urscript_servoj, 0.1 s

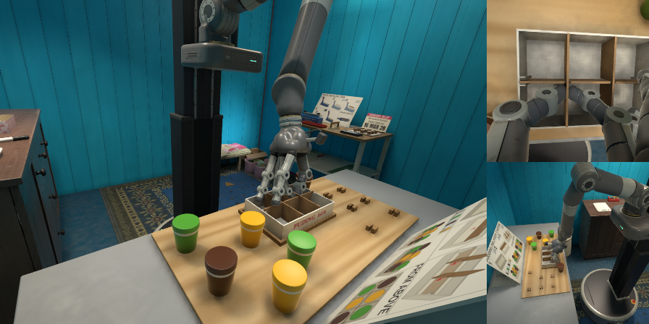R joints -15 64 -21 117 145 24 -56, 562 -78 62, 33 -12 -94, -8 -99 10, 0, tips 0 -13 175, 30 100 175, 0 8 177, -30 102 174. Torso joints 924. Base. Camera 880 -559 341, -70 63 -34, 65 76 8
servoj([-0.2596, 1.1119, -0.3748, 2.0463, 2.5391, 0.4149, -0.9726])
rq_move(255)
set_thumb([0.000, -0.013, 0.175])
set_index([0.030, 0.100, 0.175])
set_middle([0.000, 0.008, 0.177])
set_ring([-0.030, 0.102, 0.174])
set_torso([0.924])
set_base([0.000, 0.000, 0.0000])

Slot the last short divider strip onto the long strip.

servoj([-0.2666, 1.1237, -0.3783, 2.0423, 2.5464, 0.4220, -0.9742])
set_thumb([0.000, -0.007, 0.173])
set_index([0.030, 0.099, 0.175])
set_middle([0.000, -0.001, 0.173])
set_ring([-0.030, 0.108, 0.170])
